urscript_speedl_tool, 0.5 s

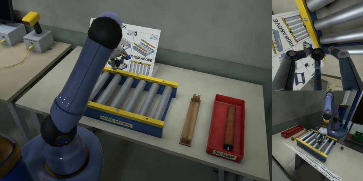R -83 674 1001, 10 92 37, -92 23 -32, 30, tips 0 -22 147, 20 13 146, -19 11 146. Base. Camera 841, 1 65 76, 100 -2 0

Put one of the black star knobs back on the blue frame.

speedl(in_tool([0.063, -0.171, 0.034, -0.47, 0.50, -0.30]), a=5)
rq_move(228)
set_thumb([0.000, 0.000, 0.000])
set_index([0.000, 0.000, 0.000])
set_middle([0.000, 0.000, 0.000])
set_base([0.000, 0.000, 0.000])
